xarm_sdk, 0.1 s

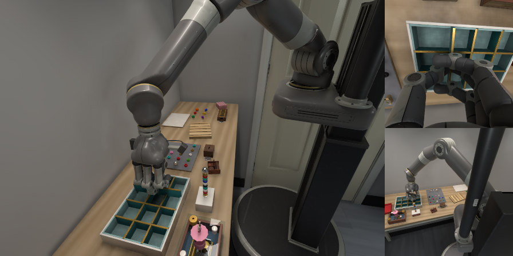R 425 543 63, -4 10 -99, -22 97 10, 0, tips 0 -9 175, 30 -18 148, 0 13 177, -30 -18 147. Camera 121 849 485, 42 -77 -48, -89 -46 -5
arm.set_servo_cartesian([425.5, 542.6, 62.5, 174.1, -0.8, -167.4])
arm.set_gripper_position(0)
arm.move_thumb(0.0, -8.7, 175.1)
arm.move_index(30.3, -18.2, 147.8)
arm.move_middle(0.0, 13.0, 176.8)
arm.move_ring(-30.3, -18.4, 147.3)

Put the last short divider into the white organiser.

arm.set_servo_cartesian([423.6, 542.7, 57.3, 174.2, -0.4, -167.4])
arm.move_thumb(0.0, 2.0, 170.3)
arm.move_index(30.3, -18.0, 148.0)
arm.move_middle(0.0, -0.3, 171.3)
arm.move_ring(-30.3, -18.5, 147.1)
